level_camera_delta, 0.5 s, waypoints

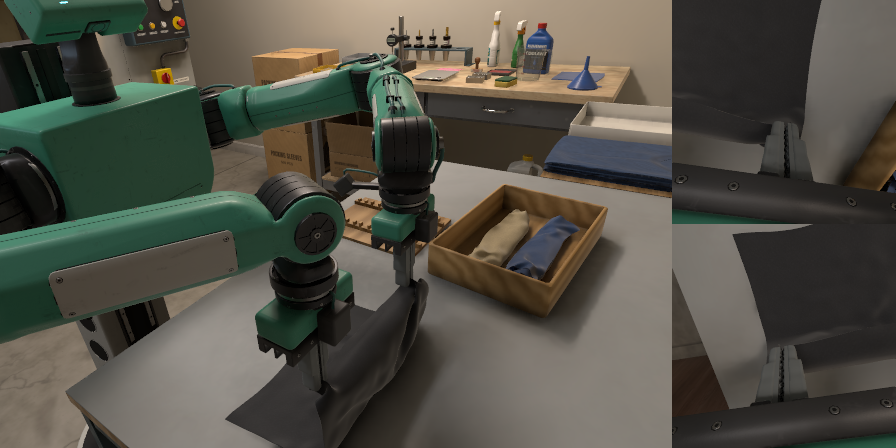R -49 396 363, -1 100 -1, 57 1 82, 2. L 80 395 549, 1 100 -1, 57 0 82, 2. Base. Camera 514, -3 48 88, 100 6 0

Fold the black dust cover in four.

R447519530500498500498 L446520531500498501498 B500500500
